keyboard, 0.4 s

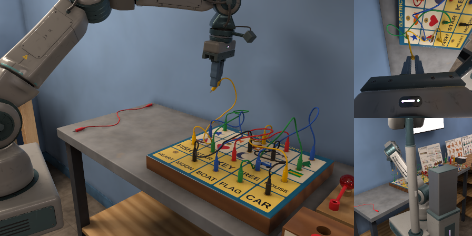R 114 207 880, -7 100 5, -57 0 -82, 10. Base. Camera 1222, 0 34 94, 100 0 0

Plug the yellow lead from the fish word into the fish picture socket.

> d60 f12 s34 k9 q4 l13 x9
